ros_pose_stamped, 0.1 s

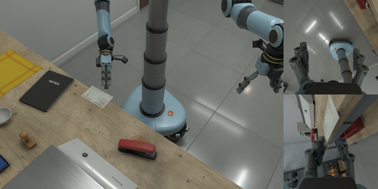R 338 -292 10, 94 -5 -35, -35 -6 -93, 32. L 614 241 215, 0 0 -100, 0 -100 0, 104. Camera 1126 -226 854, -64 8 -76, 12 99 0
right_pose: {position: {x: 0.3381, y: -0.2918, z: 0.0099}, orientation: {x: -0.587, y: 0.574, z: -0.430, w: 0.374}}
right_gripper: {position: 0.0320}
left_pose: {position: {x: 0.6139, y: 0.2414, z: 0.2148}, orientation: {x: -1.000, y: 0.000, z: 0.000, w: 0.000}}
left_gripper: {position: 0.1040}

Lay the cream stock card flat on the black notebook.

right_pose: {position: {x: 0.3390, y: -0.2918, z: 0.0036}, orientation: {x: -0.522, y: 0.627, z: -0.437, w: 0.378}}
left_pose: {position: {x: 0.6141, y: 0.2413, z: 0.2147}, orientation: {x: -1.000, y: 0.000, z: 0.000, w: 0.000}}
